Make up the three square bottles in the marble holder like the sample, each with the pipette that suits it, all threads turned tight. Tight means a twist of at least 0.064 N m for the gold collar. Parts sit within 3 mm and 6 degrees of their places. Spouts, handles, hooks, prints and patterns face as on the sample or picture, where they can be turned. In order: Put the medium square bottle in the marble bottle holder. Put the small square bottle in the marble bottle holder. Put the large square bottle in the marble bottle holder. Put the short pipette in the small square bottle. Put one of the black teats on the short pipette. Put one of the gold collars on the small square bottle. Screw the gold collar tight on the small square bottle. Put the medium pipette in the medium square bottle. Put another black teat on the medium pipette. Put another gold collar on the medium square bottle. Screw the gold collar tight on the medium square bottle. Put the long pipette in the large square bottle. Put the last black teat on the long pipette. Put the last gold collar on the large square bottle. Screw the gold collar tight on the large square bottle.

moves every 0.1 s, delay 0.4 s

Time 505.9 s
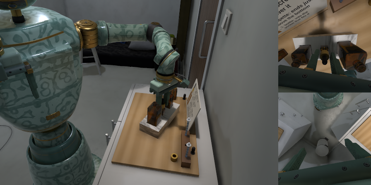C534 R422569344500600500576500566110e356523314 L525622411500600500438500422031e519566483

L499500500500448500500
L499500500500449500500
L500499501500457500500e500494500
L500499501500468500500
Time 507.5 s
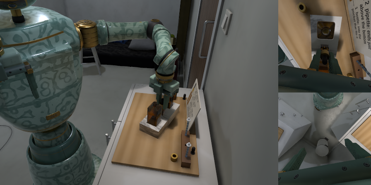C534 R422569344500600500576500566110e356523314 L525622411500600500568500427023e519563483

L500500500500554500500
L500500500499555500500
L500500500499555500500e499502502
L500500500499554499500
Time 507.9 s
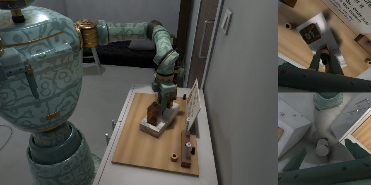C534 R422569344500600500576500566110e356523314 L525622411500600500508500400023e519565483

L500500500499555499500
L500500500500552500500
L500500500500539500500
L500500500499527500500
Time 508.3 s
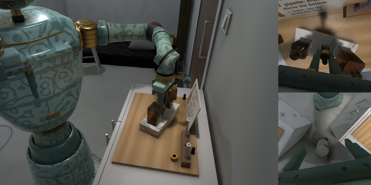C534 R422569344500600500576500566110e356523314 L525622411500600500425500434023e519567483

L500500500499521500500
L500500500500519499500
L500500499500519499500
L500500499499518500500
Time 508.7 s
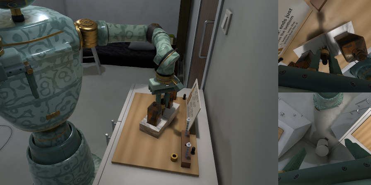C534 R422569344500600500576500566110e356523314 L525622411500600500402500479023e518568483

L500500500499513500500
L500500500499509500500
L500500499499507500500
L500500500500499500500
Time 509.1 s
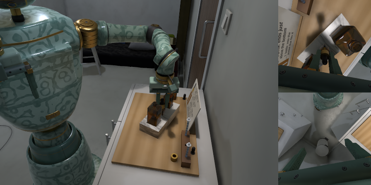C534 R422569344500600500576500566110e356523314 L525622411500600501400500507023e518569482

hold
hold
hold
hold
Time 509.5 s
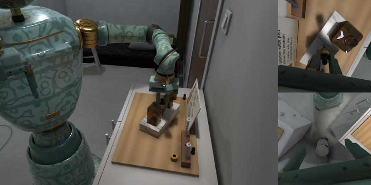C534 R422569344500600500576500566110e356523314 L525622411500600501401500515023e518569483

L500500500500500500513
hold
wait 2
L499497501
L499486501
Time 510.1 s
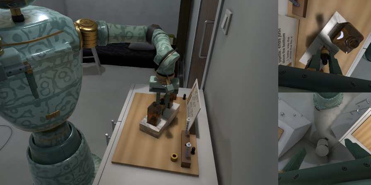C534 R422569344500600500576500566110e356523314 L525622411499600501401499513036e518569482

L500472499499498499500
L502466493499487499500
L504468486500473500488
L507477476501460500500
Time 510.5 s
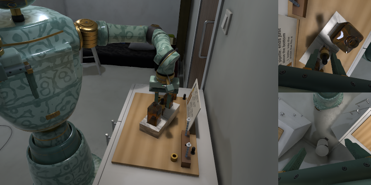C534 R422569344500600500576500566110e356523314 L525620411499600501401499513036e518569483

L509487468501452500500
L511492463500447500500
L511495463500447500500
L511497463500447500500
